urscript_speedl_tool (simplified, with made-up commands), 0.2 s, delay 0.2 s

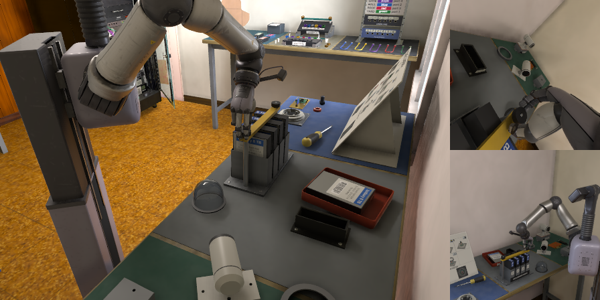R 41 375 748, 0 100 0, -31 0 -95, 33, tips 12 16 104, 20 62 105, 5 62 106, -8 34 52. Base. Camera 554, -2 50 87, 100 3 0

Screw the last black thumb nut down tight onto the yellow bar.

speedl(in_tool([0.001, 0.002, 0.000, 0.00, -0.01, -1.47]), a=5)
rq_move(148)
set_thumb([0.000, 0.000, 0.000])
set_index([0.000, 0.000, 0.000])
set_middle([0.000, 0.000, 0.000])
set_ring([0.001, 0.000, 0.005])
set_base([0.000, 0.000, 0.00])
